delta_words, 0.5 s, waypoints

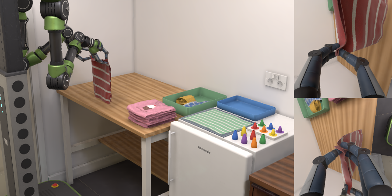R -263 638 2525, 45 86 24, -69 51 -52, 0, tips 0 -7 145, 12 2 147, -12 4 146. L -371 650 2657, 76 56 33, -51 83 -23, 0, tips 0 -6 141, 12 -16 147, -12 -24 145. Base. Camera 956, 0 33 94, 100 0 0

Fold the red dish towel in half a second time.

R right 78 down 6 away 57 tipaway 3 tipright 3t500532477i500473483m500475485 L right 80 down 5 away 58 tipaway 1 tipright 4t500491495i500517493m500503499
